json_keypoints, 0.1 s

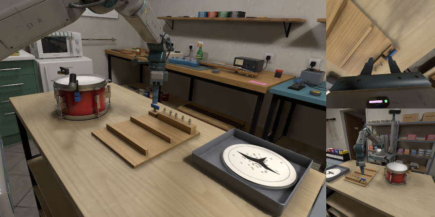R 683 130 108, 0 3 -100, 60 80 3, 42. Base. Camera 198 -491 381, 60 70 -37, 77 -63 6
{"arm": {"points": [682.6, 125.9, 227.6, 664.3, 104.6, 106.8, 701.7, 154.5, 108.4]}, "base": [0.0, 0.0, 0.000]}

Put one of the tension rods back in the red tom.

{"arm": {"points": [708.5, 109.1, 214.5, 687.9, 86.9, 94.2, 731.1, 131.9, 94.7]}, "base": [0.0, 0.1, 0.000]}
